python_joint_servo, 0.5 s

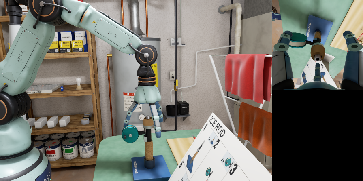R joints 8 20 98 1 56 8, 484 -67 1059, 0 1 -100, 96 -29 0, 142, tips 0 -82 147, 71 41 147, -71 41 147. Torso joints 305. Base. Camera 374 -742 1319, 11 98 -19, 99 -11 -4
arm.servo_j([0.142, 0.354, 1.719, 0.022, 0.976, 0.139])
arm.gripper.move(0.142)
arm.move_thumb(0.000, -0.082, 0.147)
arm.move_index(0.071, 0.041, 0.147)
arm.move_middle(-0.071, 0.041, 0.147)
torso.move(0.305)
base.move(0.000, 0.000, 0.000)

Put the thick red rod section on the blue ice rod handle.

arm.servo_j([0.140, 0.325, 1.674, 0.014, 1.054, 0.307])
arm.move_index(0.071, 0.041, 0.146)
